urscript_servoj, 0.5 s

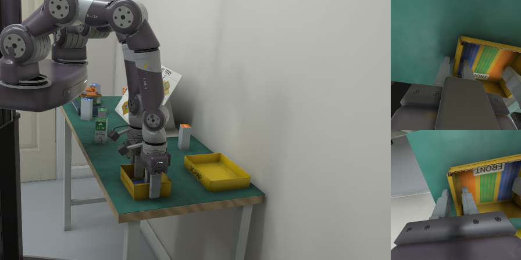R joints 6 47 32 88 0 11 -33, 438 -227 825, 2 0 -100, -46 89 -1, 28. L joints -43 72 -10 99 -2 19 72, 372 -102 825, 0 1 -100, 45 -89 -1, 28. Torso joints 782. Base. Camera 539 -1290 1367, 0 95 -31, 99 3 10
servoj([0.0983, 0.8252, 0.5667, 1.5310, -0.0054, 0.1930, -0.5728]) # right
rq_move(178) # right
servoj([-0.7569, 1.2606, -0.1717, 1.7336, -0.0277, 0.3248, 1.2552]) # left
rq_move(179) # left
set_torso([0.782])
set_base([0.000, 0.000, 0.0000])

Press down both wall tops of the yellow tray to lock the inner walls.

servoj([0.1318, 0.6851, 0.5669, 1.6214, 0.0286, 0.1798, -0.6394]) # right
rq_move(186) # right
servoj([-0.7432, 1.1310, -0.1694, 1.8293, -0.0401, 0.3861, 1.2521]) # left
